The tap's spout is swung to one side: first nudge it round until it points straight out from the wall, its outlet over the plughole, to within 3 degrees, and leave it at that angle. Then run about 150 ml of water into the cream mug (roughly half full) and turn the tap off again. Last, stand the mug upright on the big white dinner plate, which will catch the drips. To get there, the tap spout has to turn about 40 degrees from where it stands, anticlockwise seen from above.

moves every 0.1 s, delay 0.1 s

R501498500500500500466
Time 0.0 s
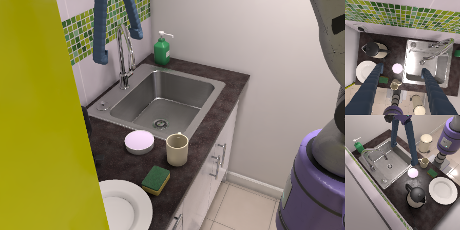C538 R460613483501600500543500590190e553487432

R500503503500501501500
R498510509501502502460
R496520517502504504460
R493528525504506507460
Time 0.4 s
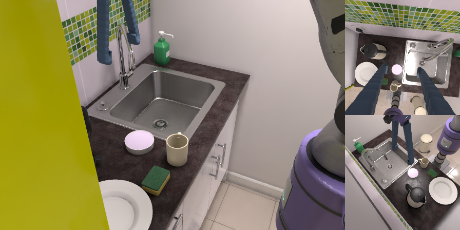C538 R459618487498600501546500589132e553488433

R492534530505507509460
R491536532506508509460
R491537533506510509460
R490537533507511510460
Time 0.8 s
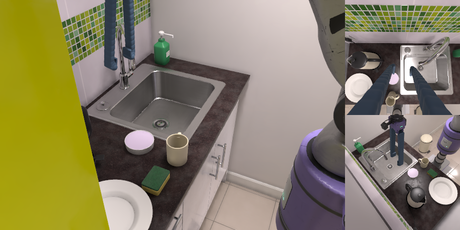C538 R455632498489599507555500584059e554489436

R491535532508511510460
R492532530508511509464
R493527524507509507500
R495520518506507505500
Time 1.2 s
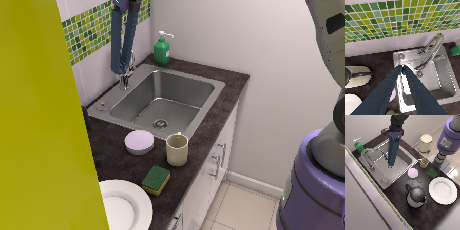C538 R451649513478596520569501573000e551492441

R498509510504505504500
R500502503
R501499500
R500498499501500500500
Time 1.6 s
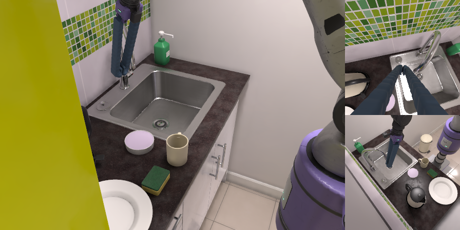C538 R450652516476594524572501570000e551492441

hold
hold
hold
hold
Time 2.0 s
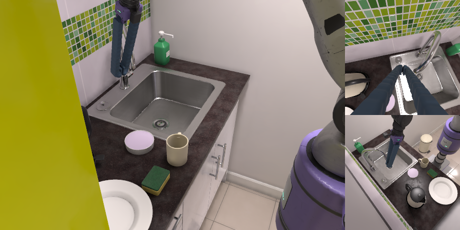C538 R450652516476594524572500570000e551492441

hold
R502497500
hold
hold
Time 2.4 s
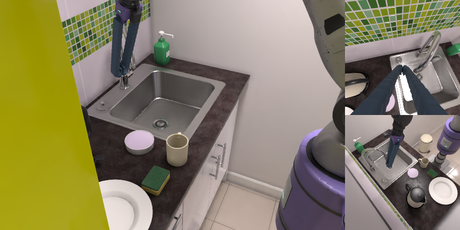C538 R450652516476594524572500570000e551492441

hold
R506497504
R513497510500499500500
R519497513500498500500
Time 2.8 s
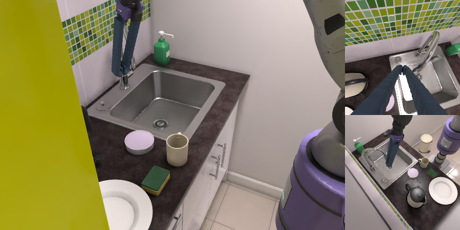C538 R451652517476594524572500570000e551492441

R524497514500496500500
R527497514500493500500
R529498515500492500500
R529499516500491500500
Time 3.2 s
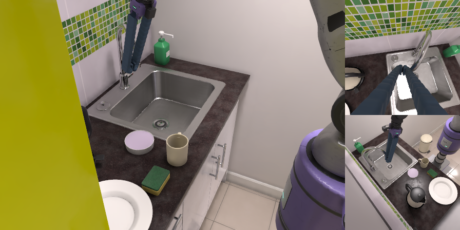C538 R462651523474594522566500575000e558489444

R527498517500491499500
R525498519500491499500
R524499521500491500500
R523499522500491500500
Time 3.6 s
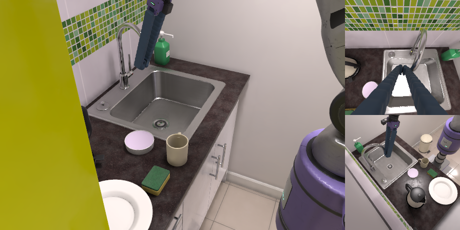C538 R474651532470594518553501585000e567488451

R521499522500491499500
R516498518501493499500
R511499512501495499500
R506498506
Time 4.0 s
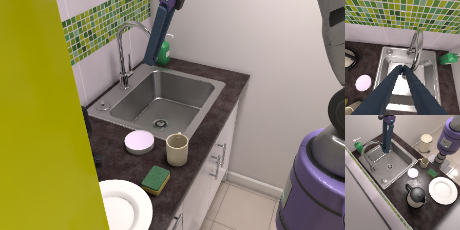C538 R480651539469594515544500590000e570489456

hold
hold
hold
R500499490
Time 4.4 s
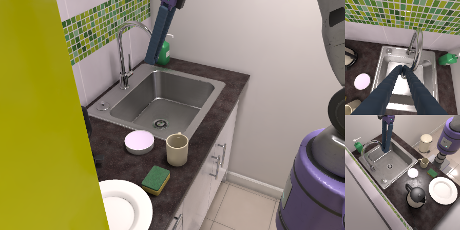C538 R481651540470594515543500590000e570489457

R498499479500499501510
R500499467500496501509
R505501459500493500519
R513504458500488500500
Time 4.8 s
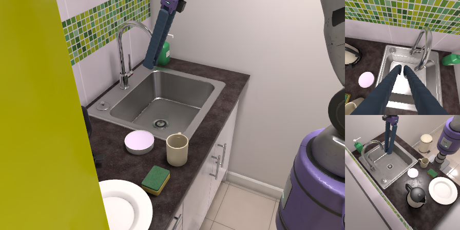C538 R481652528468594514538500592013e572485450

R519505459500484500525
R523506462499482500500
R523506463498481500515
R521506463498481500500
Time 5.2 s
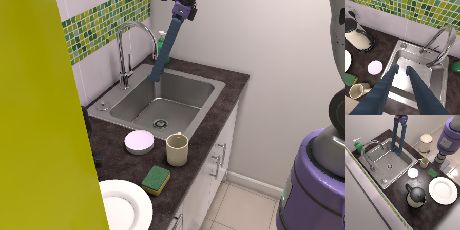C538 R489655513465593508518499598043e576481446

R520506463499482500513
R520505462499482500500
R519505462499481500513
R518506463498481500500
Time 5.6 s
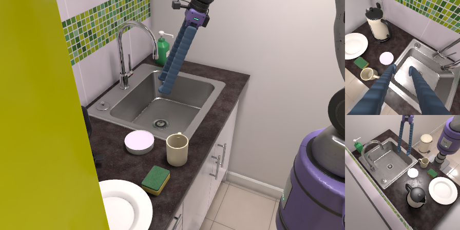C538 R498658495463593497487498599079e582478443

R517506463498482500512
R517505463499482500500
R517505462499482500512
R516505462498481500500
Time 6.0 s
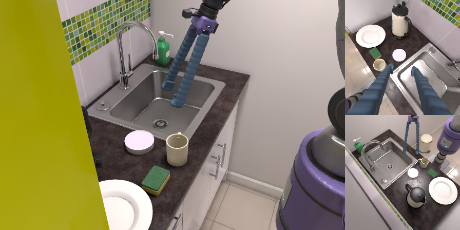C538 R505661479465593487461499592103e584477441

R515505463498481500511
R515505463499482499500
R515505462499482499509
R514504464498483500500
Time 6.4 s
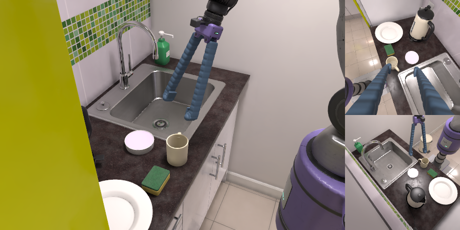C538 R511663465469593478441499581120e584476440

R512504468498485500505
R509503475499488500500
R506502482499491500500
R504500492
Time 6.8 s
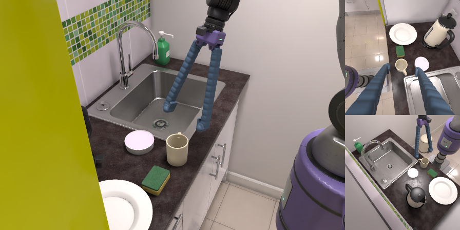C538 R516665452474592471425499566128e583476438

R502499498
hold
hold
hold
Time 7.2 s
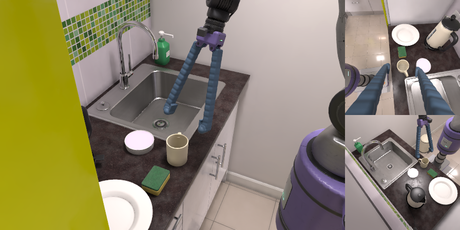C538 R516665451474592470424500565128e582476439

hold
R498506498
R496514496
R494523493
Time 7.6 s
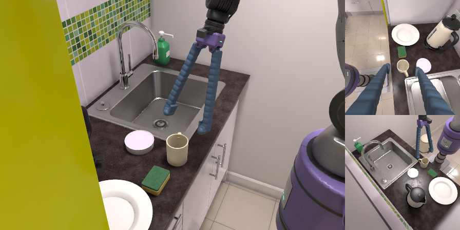C538 R515668450475592470424500565128e580478441

R493527491
R492530490
R492531490
R493528491
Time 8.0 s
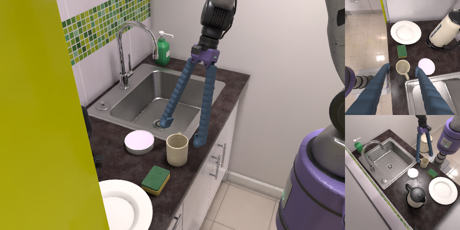C538 R512680447475592470424501565128e572483446

R494522493
R495516495
R497511496
R499505498
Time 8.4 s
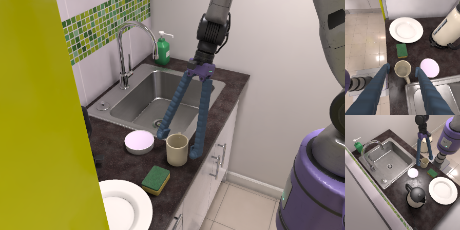C538 R509690444475592470424500565128e563489450

hold
R501498499500500500500
R501499499500500500460
R500499500500500500460
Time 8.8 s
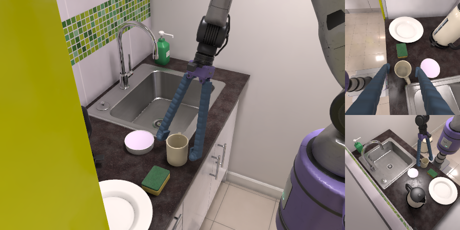C538 R509691444475592470424500565123e561490451

R501498500500500500460
R501498500500500500463
hold
hold
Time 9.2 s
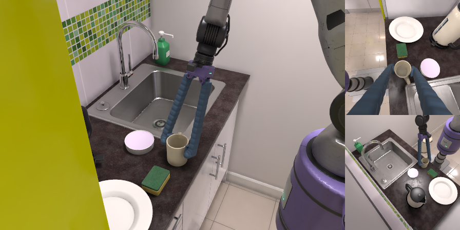C538 R509690444475592470424500565081e561490451

hold
hold
R500488500
R500477501
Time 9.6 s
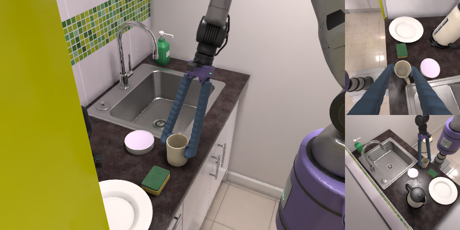C538 R509690444475592470424501565081e561490451

R500467508
R498465518
R497474533
R495487545500501500500
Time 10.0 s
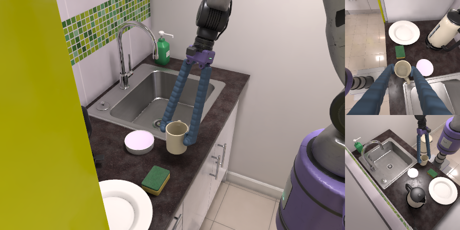C538 R508677449475592470424500565081e569484445

R494497553500502500500
R493503556501503500500
R492506555502504501500
R491509554502505501500
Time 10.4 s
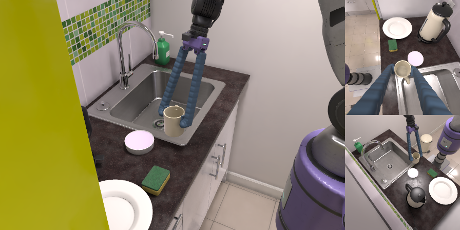C538 R505678475474592470426502568081e570491460

R491513553502506501500
R490517552502508501500
R488522549502509501500
R488525547502511500500
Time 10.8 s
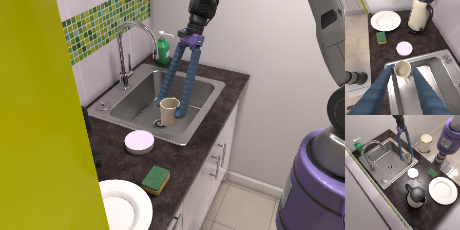C538 R501685495472592472432502573081e568498470

R487529545502512500500
R486531544502513501500
R486530544502513501500
R486528545502513501500
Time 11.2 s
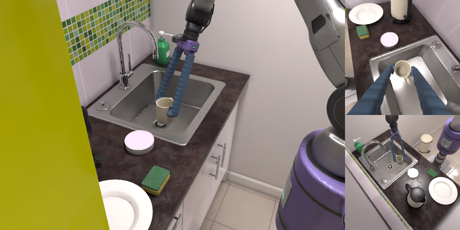C538 R495698514468592477445502584081e564511483

R486526546502514501500
R486525547502514501500
R487523548502513501500
R487522547502513501500
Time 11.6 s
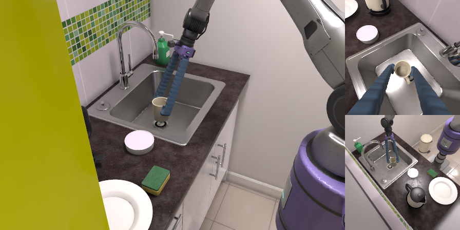C538 R490711534465592483462502592081e562525494

R490526538503511501500
R493530526503508501500
R496527513
R499520504
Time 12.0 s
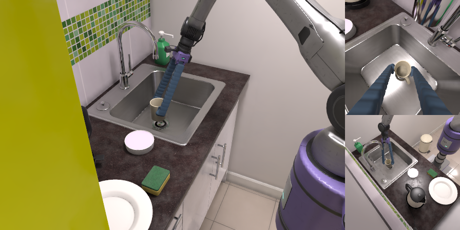C538 R486725549463592489474501597081e559541503

R500509500
hold
R501497499
hold
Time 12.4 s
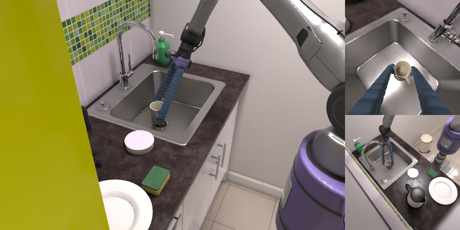C538 R485728549462592490475500597081e558543504

R501499500
R501505500
R501510499
R500511499
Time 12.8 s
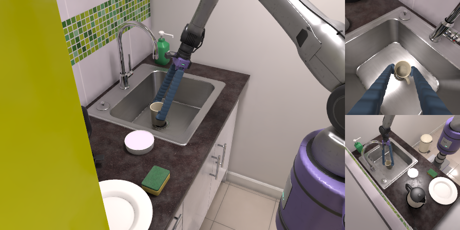C538 R486730549462592490475500597081e558544505

R501507500
R501502500
hold
hold
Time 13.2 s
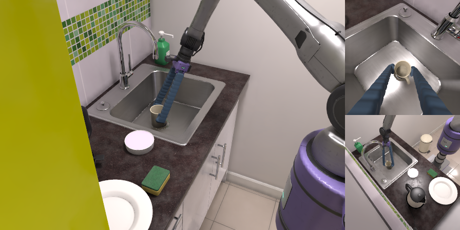C538 R485733549462592490475500597081e557547506

R501500500
R501501500
hold
hold
R500502500500500500540
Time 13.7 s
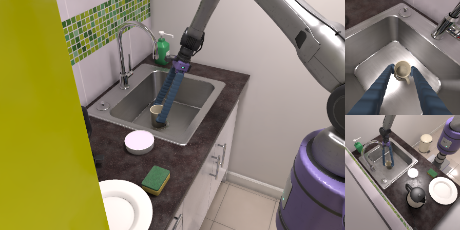C538 R485733549462592490475500597081e557547506

R500502500500500500540
R500502500501500500540
R501499499501500500528
hold
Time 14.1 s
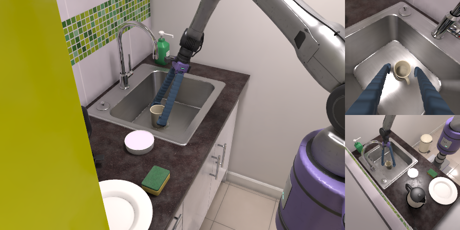C538 R485734549463592490475500597128e557548506

hold
R502494500
R506485501
R511474502
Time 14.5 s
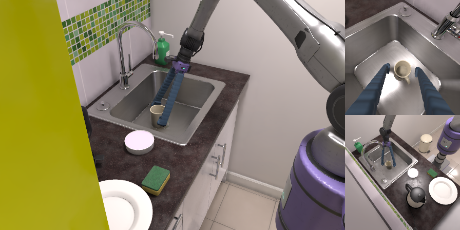C538 R486733549463592490475500597128e557547506

R515464503
R514458505499500500492
R509455509
R500456514499500500471
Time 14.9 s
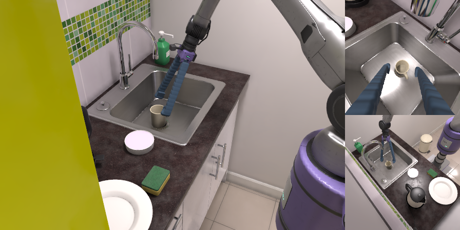C538 R491715552462592491475499597120e564534502

R487458519499500501500
R478460523499501501473
R473462525499501502500
R472463525500501502480
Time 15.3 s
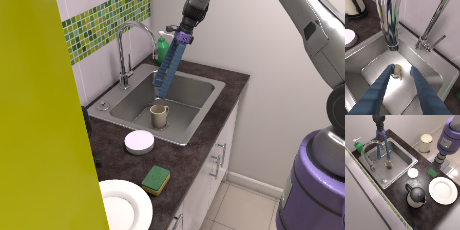C538 R485700560461592490476500597077e565530500

R473463526500502502500
R472462526500503502495
R473462524500504502500
R474461523500503501493
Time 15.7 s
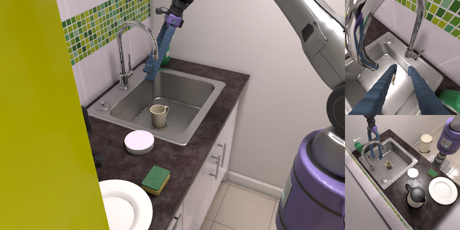C538 R473685572460591491479501598057e562533500

R475460522501503501500
R476460522501502502493
R478462520
R480472516500501502496
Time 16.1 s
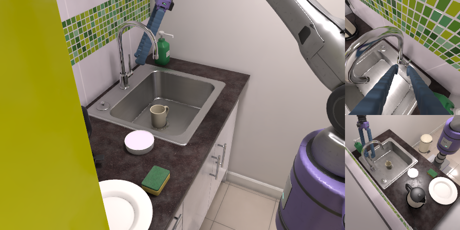C538 R462668581460591492483501598043e558537501

R480488511
R482503505
R486514502
R490517499
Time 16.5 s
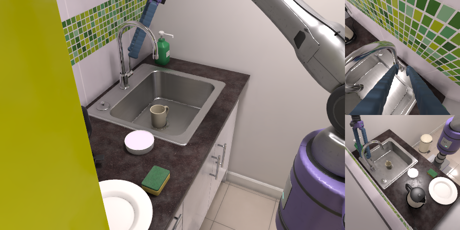C538 R453667585460591492483501599039e553548504

R493516499
R496511499
R498504499
hold
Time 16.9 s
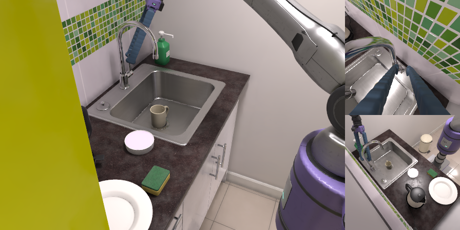C538 R451673585459591492483501599039e552551504

hold
hold
R501498501
R501498502500500500461
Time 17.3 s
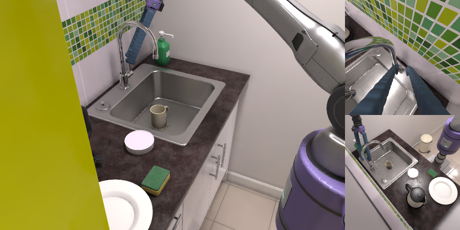C538 R451672585458591493483500599039e552550504

R501498502
hold
hold
R500498498501500501500
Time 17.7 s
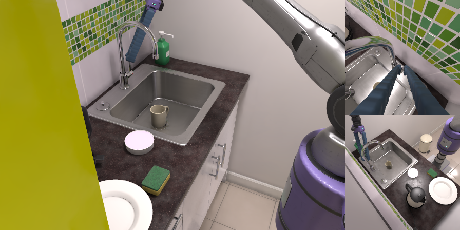C538 R451672586459591493483500599010e552552505

R502498497502500504500
R505498496503500507500
R507498495504500508500
R508498494504500508500
